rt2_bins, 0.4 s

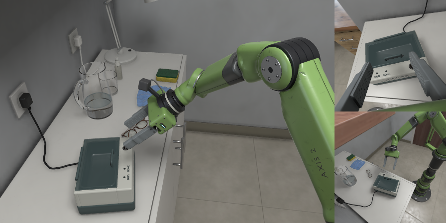R 562 -24 199, 53 57 -63, 73 -68 0, 70. Camera 97 335 725, 53 -58 -61, -74 -67 0

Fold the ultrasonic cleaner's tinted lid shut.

1 128 128 128 128 128 128 83
